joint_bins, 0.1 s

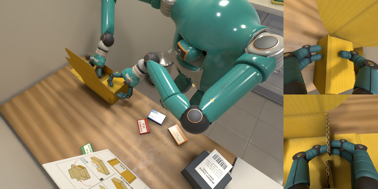R joints 95 87 -105 119 -159 32 -3, 551 -296 19, 67 17 -72, 24 -97 0, 0, tips 0 -10 129, 12 5 130, -12 5 131. L joints 87 25 -73 113 -160 88 40, 494 -103 74, 71 -27 -65, 22 -79 57, 43, tips 0 30 129, 12 -29 131, -12 -30 130. Torso joints 427. Base. Camera 645 347 655, -34 -49 -80, -83 56 1

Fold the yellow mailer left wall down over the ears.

127 127 128 128 127 128 128 0 128 128 128 128 128 128 128 128 128 143 120 118 113 148 134 123 69 128 125 127 128 130 127 128 130 127 129 128 128 128
